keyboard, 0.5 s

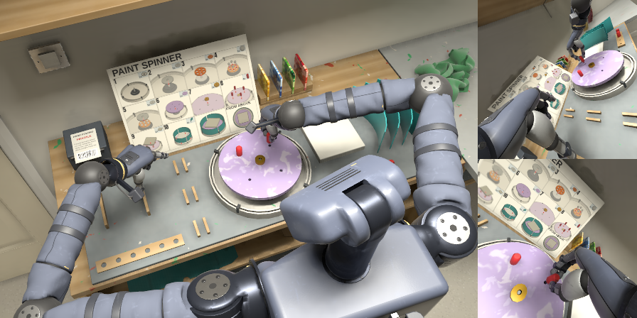R 58 1069 840, 0 100 0, -33 0 94, 10, tips 15 34 124, 24 59 125, 6 59 125, -11 43 56, -22 42 51. L -255 1019 681, 13 97 21, -52 25 -82, 72, tips 15 13 123, 16 -105 124, 6 -43 74, -10 -40 67, -21 -39 60. Base. Camera 1199, -2 82 58, 100 3 0

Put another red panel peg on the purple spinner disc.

R> d1 f3 x10
